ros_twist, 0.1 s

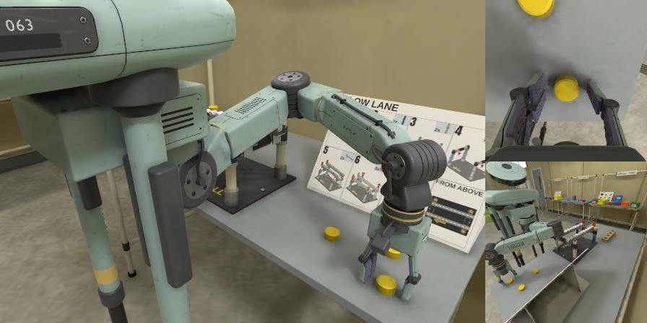R 441 -332 21, 0 0 -100, -4 -100 0, 62. Base. Camera -71 -458 485, 65 63 -42, 69 -72 -2

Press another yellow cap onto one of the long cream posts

twist: {linear: {x: 0.000, y: 0.000, z: 0.000}, angular: {x: 0.00, y: 0.00, z: 0.00}}
gripper: {position: 0.062}
cmd_vel: {linear: {x: 0.000, y: 0.000}, angular: {z: 0.00}}
